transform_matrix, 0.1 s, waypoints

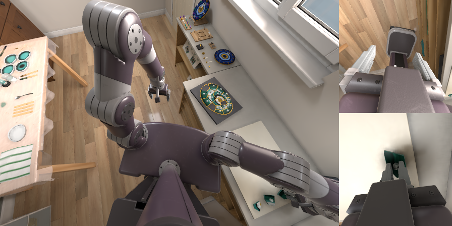R -87 -712 800, 4 -7 -100, -93 -37 -1, 18. L 325 126 965, 0 0 -100, 0 -100 0, 94. Base. Camera -5 7 1587, 36 6 -93, 17 -99 0
right matrix: 0.366 -0.930 0.036 -0.087 -0.927 -0.367 -0.070 -0.712 0.078 -0.008 -0.997 0.800; gripper: 0.018
left matrix: 1.000 0.000 -0.001 0.325 0.000 -1.000 0.001 0.126 -0.001 -0.001 -1.000 0.965; gripper: 0.094
base: 0.000 0.000 0.000

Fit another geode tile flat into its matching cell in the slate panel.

right matrix: 0.365 -0.930 0.036 -0.087 -0.927 -0.367 -0.071 -0.712 0.079 -0.007 -0.997 0.795
left matrix: 1.000 0.000 -0.001 0.325 0.000 -1.000 0.000 0.126 -0.001 0.000 -1.000 0.965
base: 0.000 0.000 0.001
